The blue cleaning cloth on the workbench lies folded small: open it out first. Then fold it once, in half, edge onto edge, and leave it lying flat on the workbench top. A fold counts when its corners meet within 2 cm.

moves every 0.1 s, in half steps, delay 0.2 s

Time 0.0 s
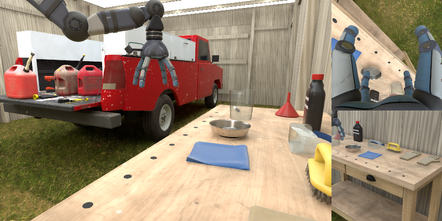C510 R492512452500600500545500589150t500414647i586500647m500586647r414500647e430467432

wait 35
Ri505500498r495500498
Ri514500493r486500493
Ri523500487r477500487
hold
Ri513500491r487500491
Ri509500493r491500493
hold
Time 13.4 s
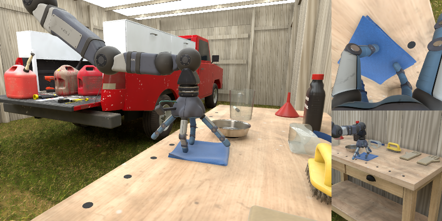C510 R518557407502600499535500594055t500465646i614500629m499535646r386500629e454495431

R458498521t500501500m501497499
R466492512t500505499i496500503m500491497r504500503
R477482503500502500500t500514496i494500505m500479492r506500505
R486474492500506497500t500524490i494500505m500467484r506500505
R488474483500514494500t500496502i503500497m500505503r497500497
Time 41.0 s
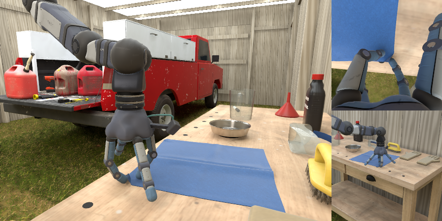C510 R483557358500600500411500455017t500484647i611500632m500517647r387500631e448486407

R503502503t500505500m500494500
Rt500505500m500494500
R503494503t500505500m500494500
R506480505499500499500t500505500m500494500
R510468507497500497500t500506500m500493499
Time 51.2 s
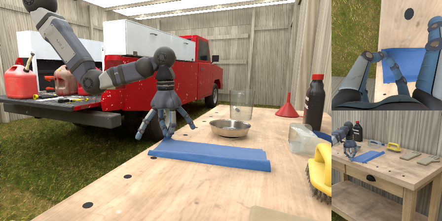C510 R504554426504600499545497411009t500487646i607500635m500512646r394500636e439512442

R500500500499500499500t500499500m500503500
R499494501497500492500t500495500m500506500
R496484504497500483500t500492500m500509500
R495478506495498482500t500489500m500511500
R499474504495494485500t500489500m500512500
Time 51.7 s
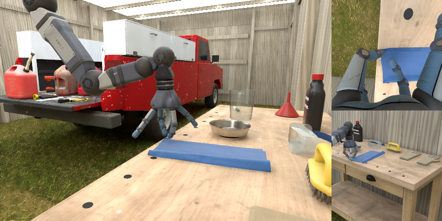C510 R504553426507600498545495411021t500481646i614500629m500518646r385500629e438513443

R507478498496486493500t500489500m500512500
R515486492497480500500t500489500m500512501
R522492485497474506500t500489500m500512501
R526496481497470511500t500490500m500511500
R529498481499468516500
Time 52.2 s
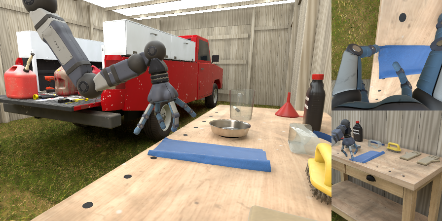C510 R505548426517598496552487416054t500465646i614500629m500535646r385500629e435515443

R531500482500468517500m500504500
R529500481500468514500
R528500479502470513500
R528498479500470508500
R528498482500468503500
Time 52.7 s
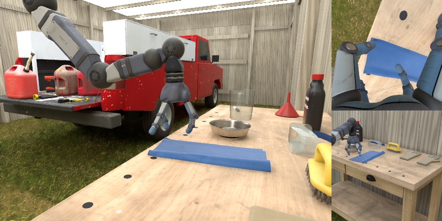C510 R512548421505600499576495435074t500455646i614500629m500545647r385500629e447505439

R525500482501468501500
R526500481501470501500
R524498484500474500500
R515500490500482500500
R508500494500490500500
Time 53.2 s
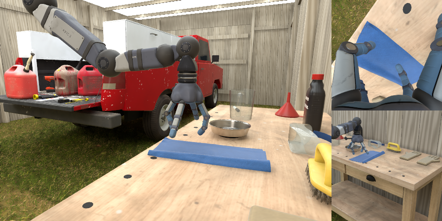C510 R519548416500600500592500460075t500455646i614500629m500546647r385500629e456495435

hold
hold
hold
R501530501497502494500
R501554501495504490500
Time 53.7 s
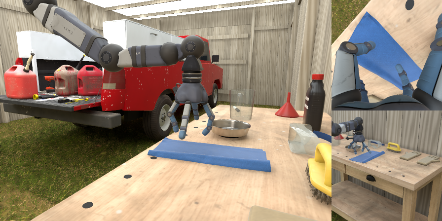C510 R522547414500600501595500469075t500455646i614500629m500546647r385500629e458492434

R497552503500502497500
R501530499503500506500
R498512490502494507500
R490504482500486503500
R479504469500476500500
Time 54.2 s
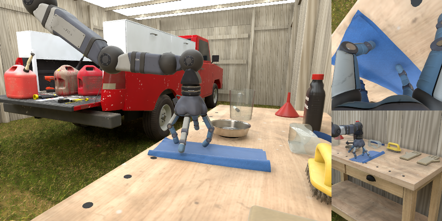C510 R522557414501600500595499468075t500455646i614500629m500545647r385500629e457493435

R473504461500470500500
R472504457500466503500
R472504454500466503500m498500500
R473504455500466500500
R470504456500466500500
